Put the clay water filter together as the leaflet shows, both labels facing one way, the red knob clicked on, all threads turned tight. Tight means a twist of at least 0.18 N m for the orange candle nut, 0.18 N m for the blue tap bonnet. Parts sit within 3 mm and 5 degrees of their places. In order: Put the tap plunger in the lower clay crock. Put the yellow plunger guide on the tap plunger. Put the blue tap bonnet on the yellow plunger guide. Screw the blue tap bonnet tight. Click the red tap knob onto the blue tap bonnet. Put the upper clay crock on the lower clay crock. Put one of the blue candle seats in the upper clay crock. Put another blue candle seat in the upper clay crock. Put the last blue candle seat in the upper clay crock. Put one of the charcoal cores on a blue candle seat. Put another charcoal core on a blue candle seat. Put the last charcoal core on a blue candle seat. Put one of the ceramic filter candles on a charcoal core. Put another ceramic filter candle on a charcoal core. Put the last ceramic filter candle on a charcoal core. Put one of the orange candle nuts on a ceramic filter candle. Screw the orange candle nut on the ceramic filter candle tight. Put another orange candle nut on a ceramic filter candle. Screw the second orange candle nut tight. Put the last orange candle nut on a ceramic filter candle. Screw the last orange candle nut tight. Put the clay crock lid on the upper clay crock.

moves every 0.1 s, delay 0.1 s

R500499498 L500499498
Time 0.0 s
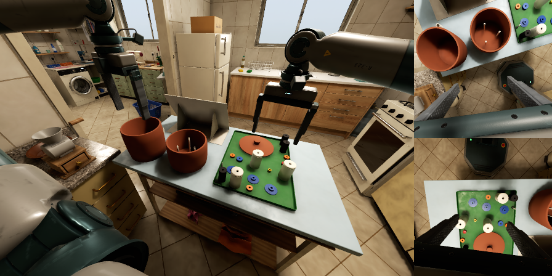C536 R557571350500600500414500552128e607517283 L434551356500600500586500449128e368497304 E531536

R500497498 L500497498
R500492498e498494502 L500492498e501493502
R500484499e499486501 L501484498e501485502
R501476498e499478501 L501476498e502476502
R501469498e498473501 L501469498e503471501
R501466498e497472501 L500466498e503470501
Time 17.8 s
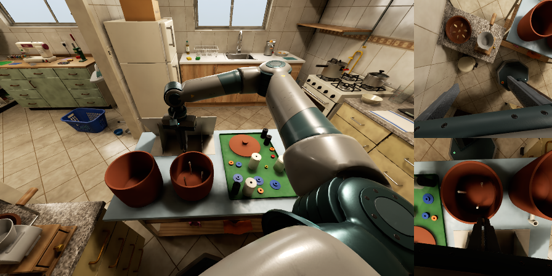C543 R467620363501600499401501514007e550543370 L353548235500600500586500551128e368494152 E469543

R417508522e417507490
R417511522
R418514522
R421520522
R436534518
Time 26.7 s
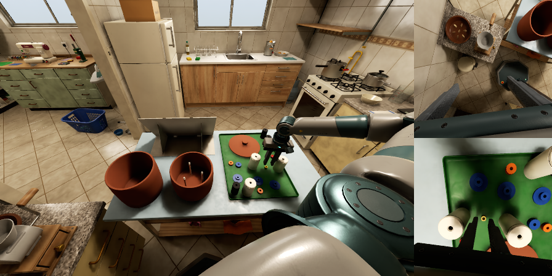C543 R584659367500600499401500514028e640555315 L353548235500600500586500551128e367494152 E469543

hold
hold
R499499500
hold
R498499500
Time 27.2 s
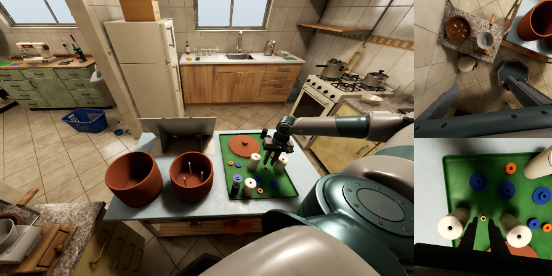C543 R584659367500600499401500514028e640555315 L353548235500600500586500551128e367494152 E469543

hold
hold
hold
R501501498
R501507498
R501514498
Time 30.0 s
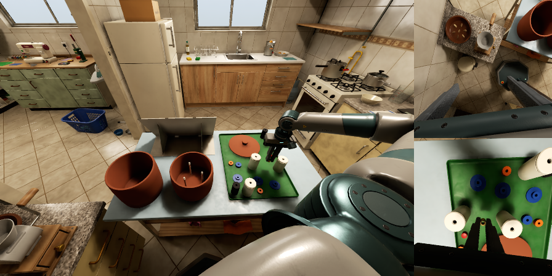C543 R583648368500600501401499514014e641555312 L353549235500600500586500551128e367494152 E469543

R443453501
R423471503
R414482504
R411486503e446490569 Le500499500
R411488502
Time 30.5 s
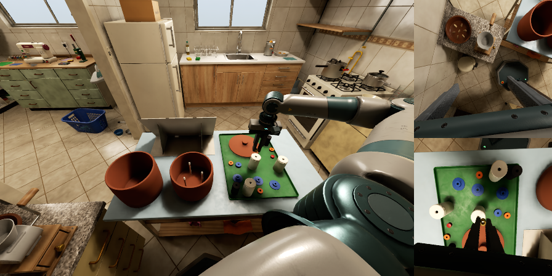C543 R557631369500600500401500514014e633553326 L353549235500600500586500551128e367494153 E469543

R412487502
R412488501
R412488502
R411489502e419489549
R411489503e419488542
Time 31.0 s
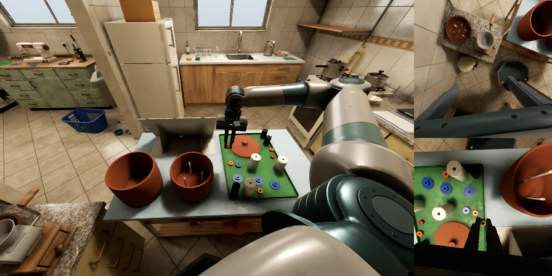C543 R520627370501600500401501514014e606549352 L353549235500600500586500551128e367495152 E469543

R412488503
R412487503
R412487503
R412488502
R413489503e414493511
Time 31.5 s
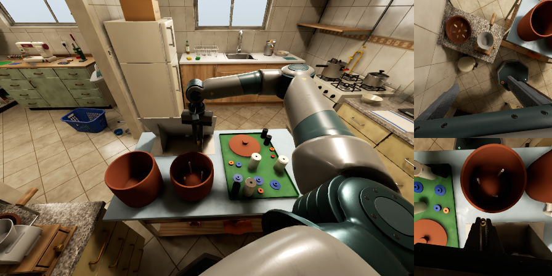C543 R484621372501600499401501514014e571544367 L353548235500600500586500551128e368494152 E469543

R413489503
R413489503
R413489503
R413488504
R413488504
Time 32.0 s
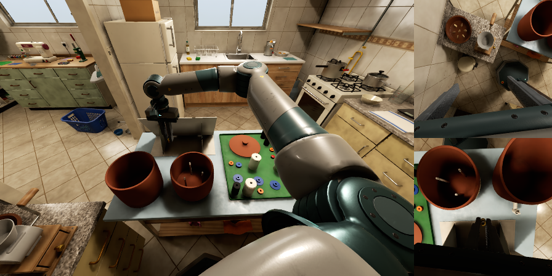C543 R447618374501600499401501514014e535543369 L353549235500600500586500551128e368494152 E469543

R415492504
R426511503
R441534503
R464556503
R484566503
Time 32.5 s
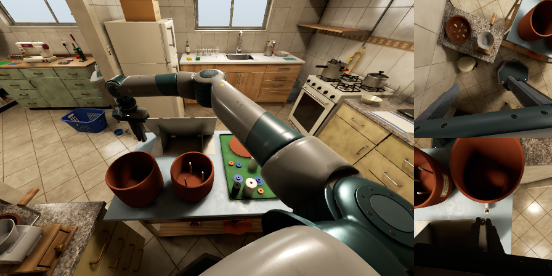C543 R415622375501600499401501514014e501546360 L354549235500600500586500551128e369494152 E469543

R497560503
R503547502
R503527501
hold
hold
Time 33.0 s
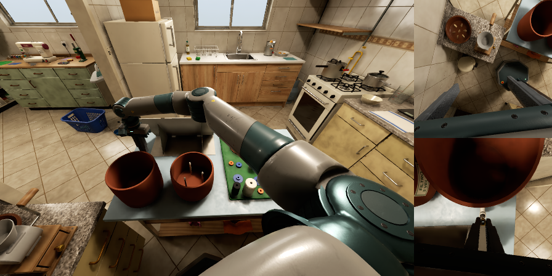C543 R412642375500600500401500514014e495559357 L354549235500600500586500551128e369494152 E469543

hold
hold
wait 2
R502499499
R503499499
R504499499
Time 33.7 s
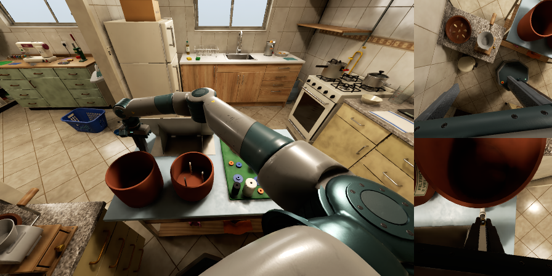C543 R413643376500600500401500514014e495560357 L354549235500600500586500551128e369494152 E469543

hold
hold
hold
hold
R501500499
R501501498
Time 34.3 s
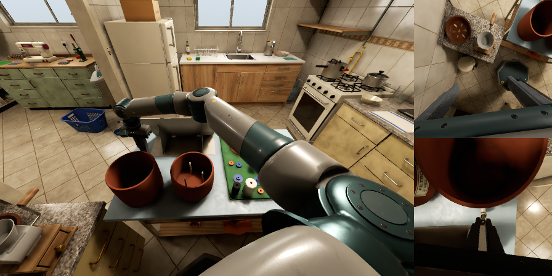C543 R413643375500600500401500514014e496560357 L354549235500600500586500551128e369494152 E469543

R501502498
R502502498
R502502499
hold
hold
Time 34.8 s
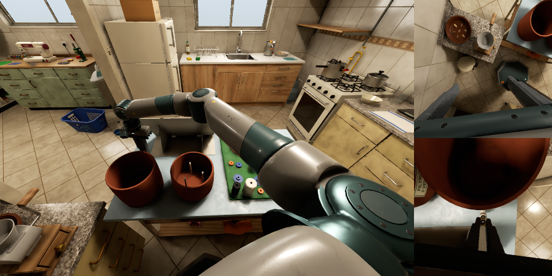C543 R413644375500600500401500514014e496560357 L354549235500600500586500551128e369494152 E469543

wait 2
R501499499
R500500499
R501502499
R501504499
R502506500
R502506500
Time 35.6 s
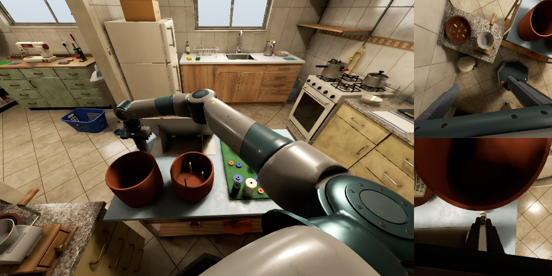C543 R413645375500600500401500514014e495561357 L354549235500600500586500551128e369494152 E469543

R502507500
R501506499
R501507499
R501506499
R501507499
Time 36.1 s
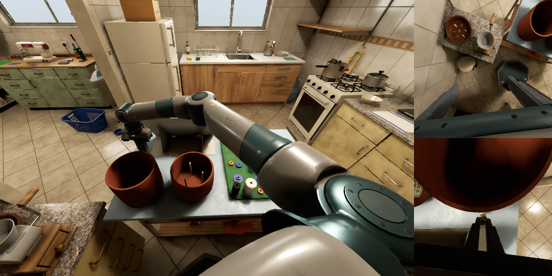C543 R413648375500600500401500514014e495563356 L354549235500600500586500551128e369494152 E469543

R501506499
R502507499
R502506500
R502506500
R502499499
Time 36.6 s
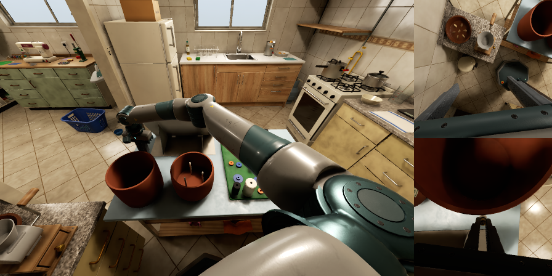C543 R413651375500600500401500514014e495565356 L354549235500600500586500551128e369494152 E469543

R501499499
hold
hold
hold
hold
hold
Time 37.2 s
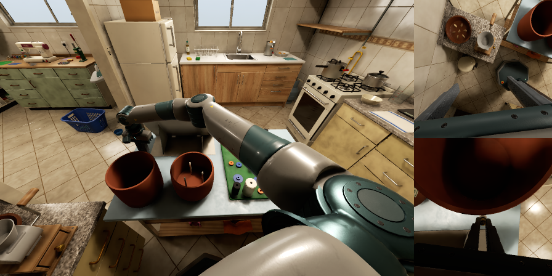C543 R413651375500600500401500514014e494565356 L354549235500600500586500551128e369494152 E469543

R501500500
R501501500
R501502500
R501503499
hold
R502501499
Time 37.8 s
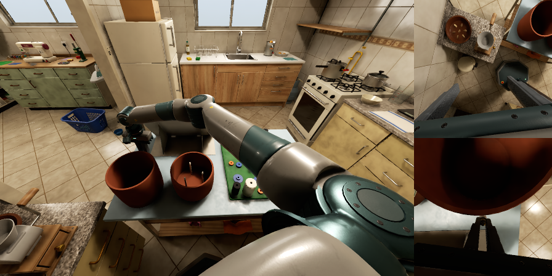C543 R413652375500600500401500514014e494565356 L354549235500600500586500551128e369494152 E469543

R502502499
R502503499
R501504499
R501504499
R501504499
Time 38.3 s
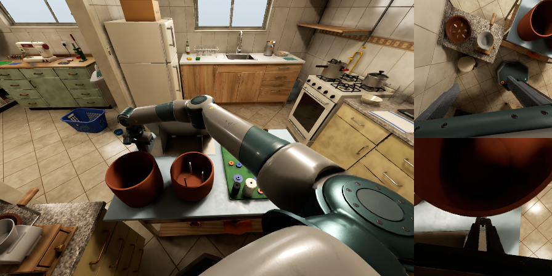C543 R413653375500600500401500514014e494566356 L354549235500600500586500551128e369494152 E469543

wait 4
R501503499
hold
R500503500
R501503500
R502502500
hold
R502503499
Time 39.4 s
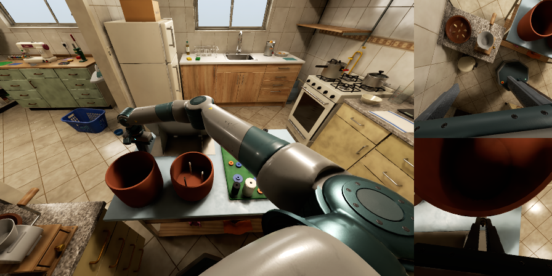C543 R412653375500600500401500514014e493566356 L353549235500600500586500551128e368494152 E469543

R503503499
hold
R502502498
R502503497
hold
R501503498
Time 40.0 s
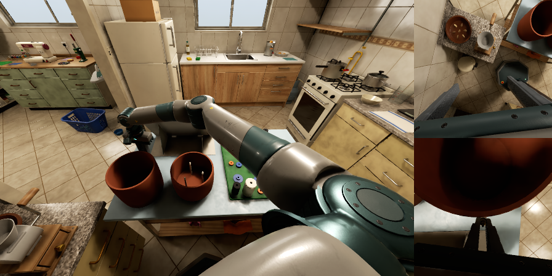C543 R413653375500600500401500514014e494566356 L354549235500600500586500551128e369494152 E469543

R500503497
hold
R500503498
R500503499
R499503499
hold
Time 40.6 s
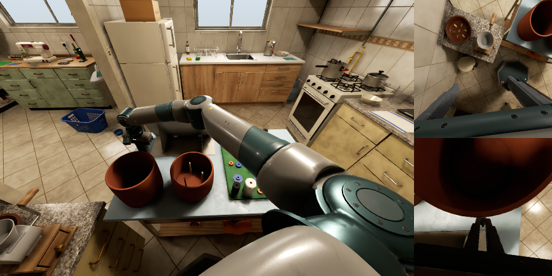C543 R412653375500600500401500514014e493566355 L354549235500600500586500551128e368494152 E469543

R500503500
R500503501
hold
R501502501
R502502501
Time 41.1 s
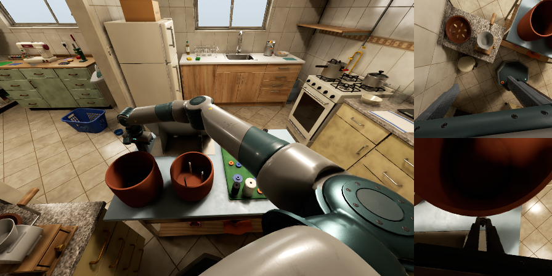C543 R412653375500600500401500514014e493566355 L353549235500600500586500551128e368494152 E469543

hold
R503503501
R504503501
R504502500
R505503500
R505503499
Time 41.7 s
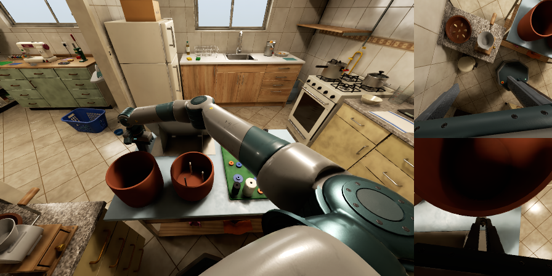C543 R413653376500600500401500514014e494566356 L354549235500600500586500551128e369494152 E469543

R506503498
hold
R504503497
hold
R504503496
R503503495
